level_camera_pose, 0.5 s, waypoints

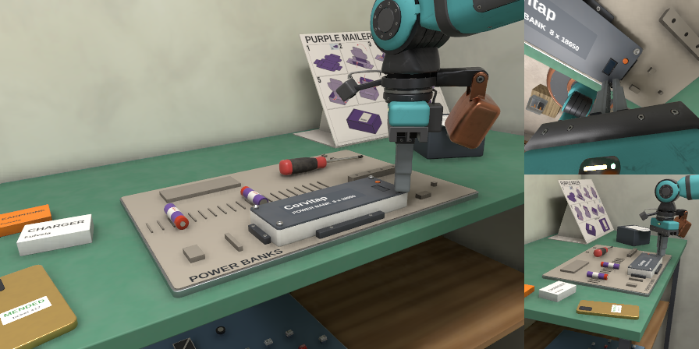R 196 207 557, 0 100 0, 26 0 97, 6. Camera 1106, -2 32 95, 100 5 0
R549552389500600500526500597006

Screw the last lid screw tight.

R549552389500600500526500597017
